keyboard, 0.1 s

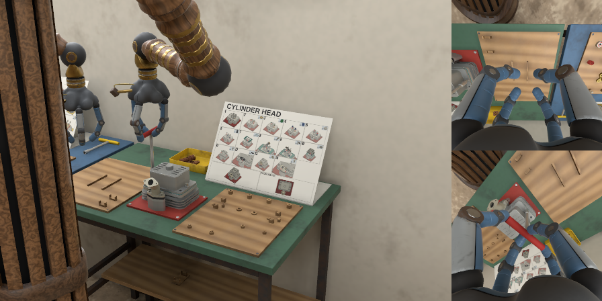R -247 577 1653, 0 100 0, 42 0 91, 103, tips 0 -61 178, 15 0 178, 0 61 178, -13 0 178. L -494 618 1709, 0 100 0, -96 0 -28, 46, tips 0 33 179, 33 0 179, 0 -33 179, -33 0 179. Base. Camera 807, 0 36 93, 100 0 0

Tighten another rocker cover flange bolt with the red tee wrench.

R> q11 x15
